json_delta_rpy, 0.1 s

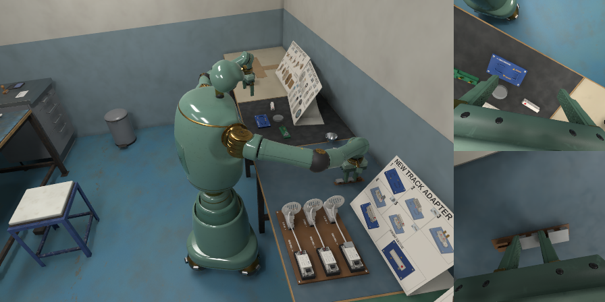R 609 -351 21, 0 -1 -100, -97 25 0, 33. L 422 439 214, 0 -1 -100, 0 100 -1, 110. Base. Camera -226 -1116 1055, 22 75 -62, 93 -35 -10

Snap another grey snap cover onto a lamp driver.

{"right": {"position": {"x": -1.9, "y": 0.7, "z": 20.0}, "grip": 0.18}}
